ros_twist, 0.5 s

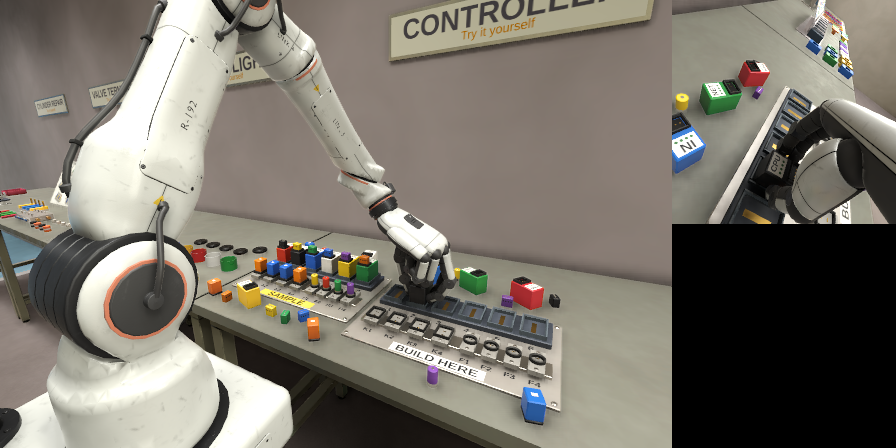R 581 -157 797, 4 0 -100, -4 -100 0, 29, tips 21 39 177, 34 89 178, 9 89 176, -15 61 80, -31 59 73. Base. Camera -85 -353 1150, 82 51 -28, 52 -85 -4

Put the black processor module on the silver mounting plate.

twist: {linear: {x: 0.002, y: 0.000, z: 0.025}, angular: {x: 0.00, y: 0.00, z: 0.00}}
gripper: {position: 0.036}
thumb: {thumb_x: -0.005, thumb_y: -0.043, thumb_z: 0.009}
index: {index_x: 0.003, index_y: 0.025, index_z: 0.005}
middle: {middle_x: 0.002, middle_y: 0.023, middle_z: 0.005}
ring: {ring_x: 0.000, ring_y: 0.000, ring_z: 0.000}
little: {little_x: -0.002, little_y: 0.001, little_z: 0.001}
cmd_vel: {linear: {x: 0.000, y: 0.000}, angular: {z: 0.000}}
